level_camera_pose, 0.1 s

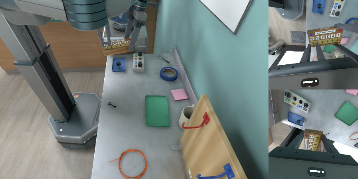R -31 400 692, -28 96 -9, 29 0 -96, 80. L -134 369 640, 8 97 -25, 96 -1 29, 22. Camera 649, 0 73 68, 100 1 0
R492600423472596491529500404080 L466592410508597475596499529022

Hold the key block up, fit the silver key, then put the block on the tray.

R492600423472596491529500404069
